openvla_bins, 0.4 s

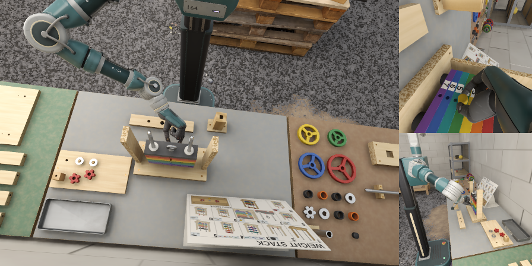R -101 40 842, -15 96 24, 99 14 6, 8, tips 16 31 124, 16 62 126, 6 45 63, -10 43 56, -22 41 51. Base. Camera 933, 10 -34 -93

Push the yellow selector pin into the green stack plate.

128 128 128 128 128 128 33 129 125 128 128 132 128 128 128 128 128 128 128 128 128 128 128 128 128
